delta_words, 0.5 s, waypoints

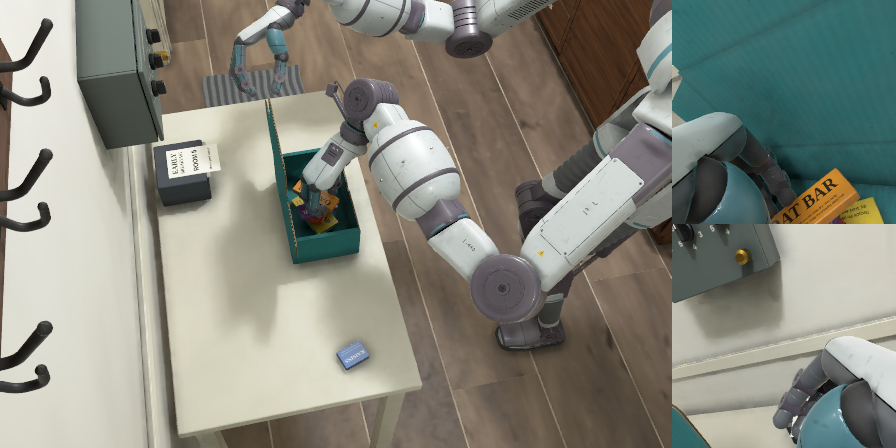R -140 1093 1022, 10 62 -78, -99 0 -12, 28, tips 22 33 153, 30 82 155, 6 83 154. L -12 1234 838, -1 100 -2, 64 2 76, 28, tips 21 -28 154, 30 -78 155, 5 -76 155. Base. Camera 1331, 1 85 53, 100 -1 0

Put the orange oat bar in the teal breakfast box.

R down 1 away 1 ccw 1t500500500i500501500m500500500 L down 32 ccw 2 close 13t501497500i500501500m500500500 B500500500
